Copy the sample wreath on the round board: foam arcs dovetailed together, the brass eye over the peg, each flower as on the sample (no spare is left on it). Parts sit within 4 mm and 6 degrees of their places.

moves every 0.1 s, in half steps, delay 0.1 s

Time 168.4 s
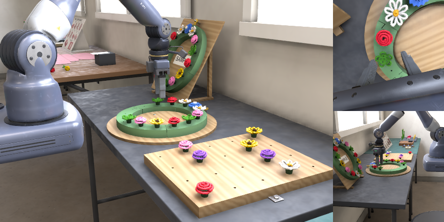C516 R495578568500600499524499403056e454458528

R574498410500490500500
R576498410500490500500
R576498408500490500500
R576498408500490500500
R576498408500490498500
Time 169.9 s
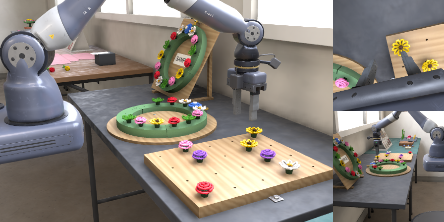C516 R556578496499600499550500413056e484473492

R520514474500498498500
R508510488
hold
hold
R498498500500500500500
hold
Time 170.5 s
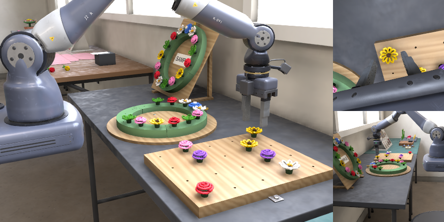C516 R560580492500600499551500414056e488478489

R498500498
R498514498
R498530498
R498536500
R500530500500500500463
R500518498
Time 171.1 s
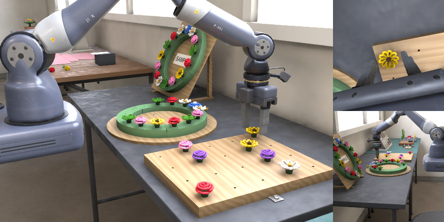C516 R560587492500600499551500414051e491481489

R498508498
hold
hold
hold
R498500498
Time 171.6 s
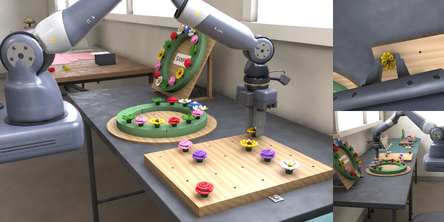C516 R560588491500600499551500414028e491482489

R498480500
R496454501
R484430513
R467420530500500500493
R440440555500500500504
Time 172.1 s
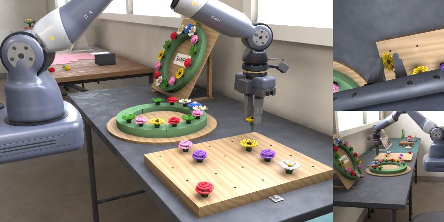C516 R558578493500600499551500414023e487476490

R418472577
R407492587
R405498587
R405498587
R405498587
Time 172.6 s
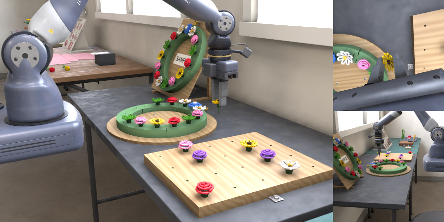C516 R535572515500600499551499414023e473461499

R407500587
R407500587
R407500587
R405500587
R407498587
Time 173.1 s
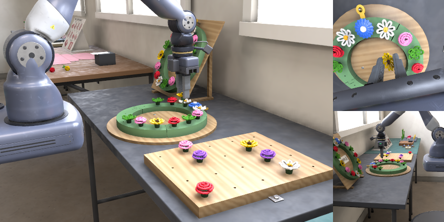C516 R510572538500600499551499414023e460454510

R407498587
R407500587
R411500584
R423510572
R440522555
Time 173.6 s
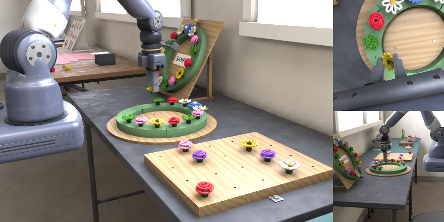C516 R486573561501600499551499414023e447451521

R465532532
R486538513
R498536500
R500530500
R500526498
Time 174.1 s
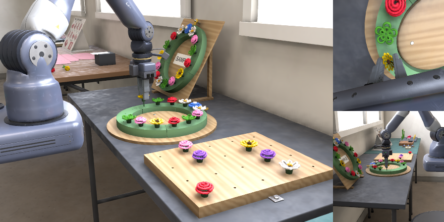C516 R479582567500600499551499414023e448456529

R499526496
R500516498
R500504498
hold
hold
R500500498500500500534
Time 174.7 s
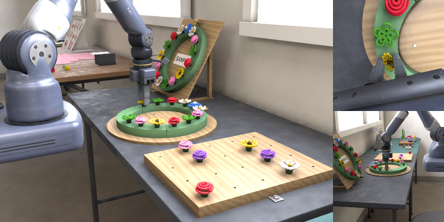C516 R479586567500600499551499414023e449458531

hold
hold
hold
hold
hold
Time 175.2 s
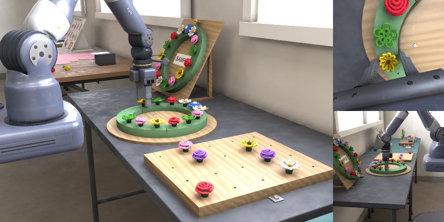C516 R479586567500600499551499414057e449458531

R500490498
R500472498
R503460491
R506462477500498500500
R514474451500496500500
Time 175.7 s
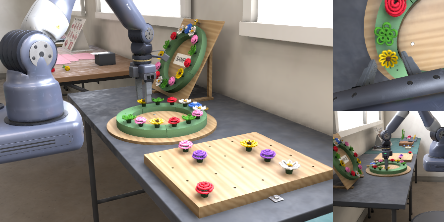C516 R479581567500600499552499414057e447455528

R523488421500492500500
R531496399500490500500
R534500391500490500500
R535498386500490500500
R535498384500490500500
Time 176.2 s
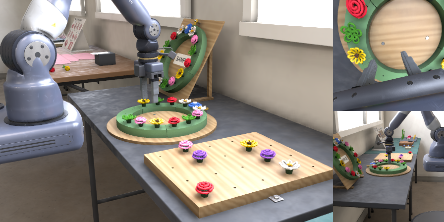C516 R486578546500600500557500418057e449450516

R537498384500490498500
R535500384498490498500
R535500384498490500500
R535500386498490500500
R537498386498490498500
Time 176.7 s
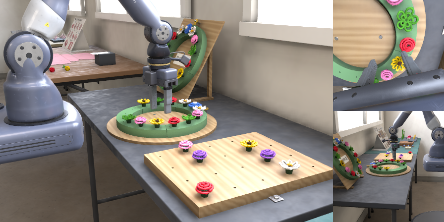C516 R496578515499600500565500424057e454448500

R537498384498490498500
R535500386498490500500
R535500386498490500500
R533500395500490498500
R529502410500490500500
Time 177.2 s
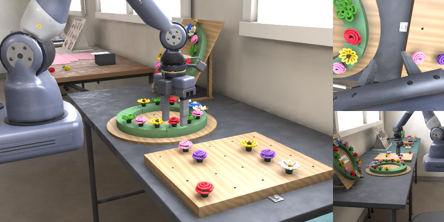C516 R506578485499600500572500430057e459449486

R521506433498494500500
R515514457498496498500
R508514476
R503508491
hold
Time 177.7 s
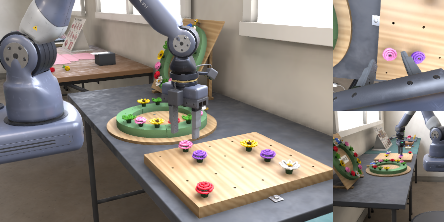C516 R511580469500600500576500434057e463453477

hold
R500516500
R500534500
R500538500
R498530500500500500463
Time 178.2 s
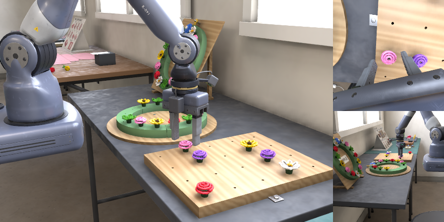C516 R511586469500600500576500434057e467456477

R498518500
R500508500
hold
hold
hold
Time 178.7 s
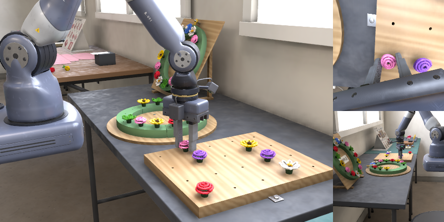C516 R511589469500600500576500434031e469457476

R498496500
R498478500
R496454503500500500493
R493432515
R483424533
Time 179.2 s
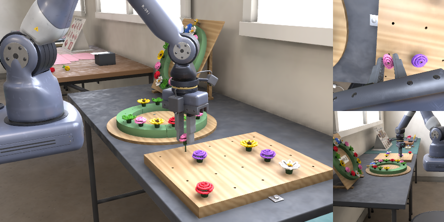C516 R510580470500600500576500434021e463452478

R468444564
R459470590
R453490603
R451498608500500502509
R450502608
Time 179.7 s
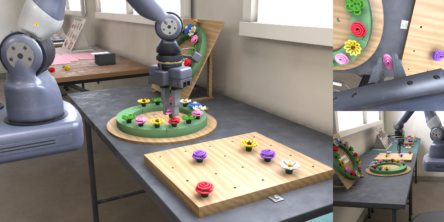C516 R501572490500600499575499434020e452446487

R448502610
R450500610502500500500
R450500610
R450502610502500500507
R450502608
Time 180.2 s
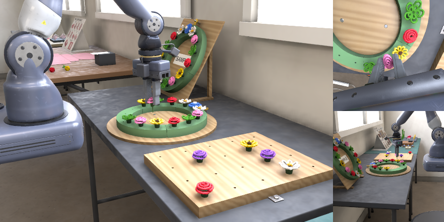C516 R486572523500600498575499434021e444444502

R450500610
R450500610
R451502608
R456504599
R466518577
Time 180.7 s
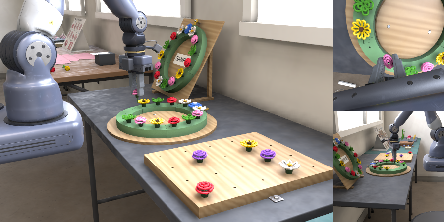C516 R473572551501600498575498434021e439446515

R477532553
R488538526
R495534509
R500530500
R500526498
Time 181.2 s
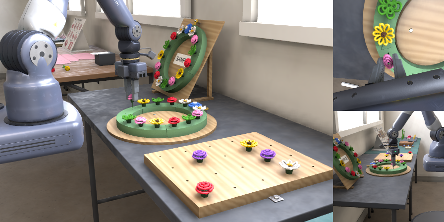C516 R470580558500600499575499434021e441450523

R500524498
R499524496
R499516496
R500504498
hold
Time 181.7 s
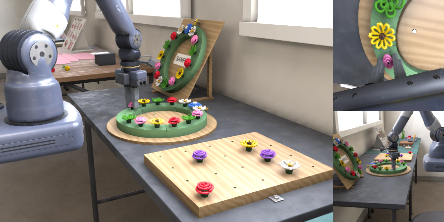C516 R470586558500600499575499434021e445453527

hold
hold
hold
hold
R502500498
hold
hold
hold
R500498498500500500535
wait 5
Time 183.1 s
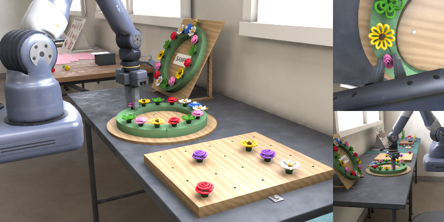C516 R470586558500600499575499434022e445453527

hold
hold
hold
hold
R500488498
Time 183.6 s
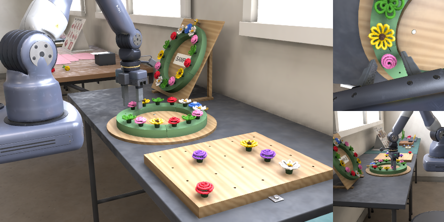C516 R470586558500600499575499434056e445453527

R500468498
R502458487
R509466468500498500500
R520478438500496500500
R531490407500494500500
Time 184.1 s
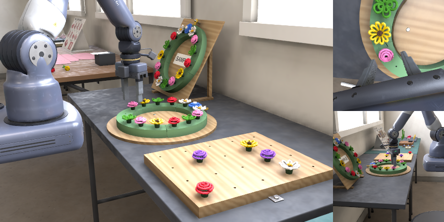C516 R471579555500600499576499435056e442449521

R536498388500494500500
R536500380500494500500
R538498378500492500500
R538498378498492500500
R538500378498492500500
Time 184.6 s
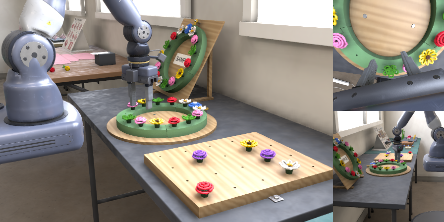C516 R480578527500600500580500440056e446445506

R538500376498492498500
R538500378498492498500
R538500380498492498500
R540500378498494500500
R540500378498494500500
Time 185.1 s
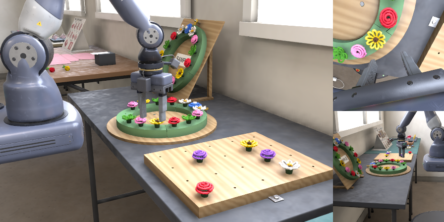C516 R490578494500600500584500446056e451445490

R540498379498492500500
R540498376498492498500
R540500376498492498500
R538500378498492500500
R540500378498492500500
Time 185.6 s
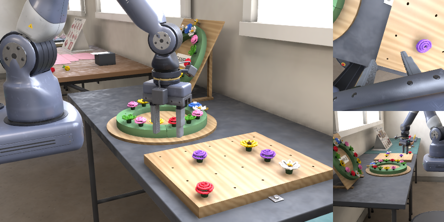C516 R502578459500600500588500452056e458450471

R540500378498492500500
R540500378498492498500
R540500379500494498500
R536500388500494500500
R532502401498494500500
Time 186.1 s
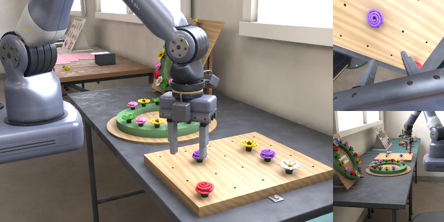C516 R512577430500600501591500458056e462457458

R524506429
R515514455498498498500
R506514479
R503506491
hold
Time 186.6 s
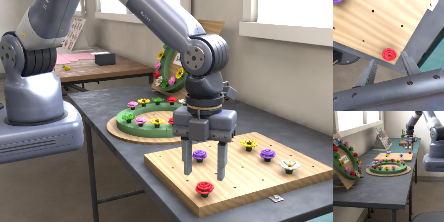C516 R517580412500600500592500461056e466465448

hold
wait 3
R499500504
hold
hold
hold
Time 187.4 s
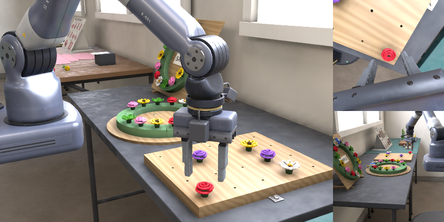C516 R517580412500600500592500460056e466465448

R498516500
R498534500
R498538500
R500528500500498500463
R500518500
R500508500500500500500
